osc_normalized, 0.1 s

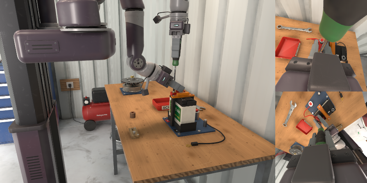R 398 -14 299, -2 0 -100, -54 -84 1, 30. L 421 -14 156, 84 1 -54, 1 -100 -1, 21. Base. Camera 63 -733 395, 23 92 -31, 97 -24 -1

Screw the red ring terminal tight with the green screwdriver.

[0.000, 0.000, 0.000, 0.003, -0.001, -0.321, 1.00, 0.000, 0.000, 0.000, 0.000, 0.000, 0.000, 0.56, 0.000, 0.000, 0.000]
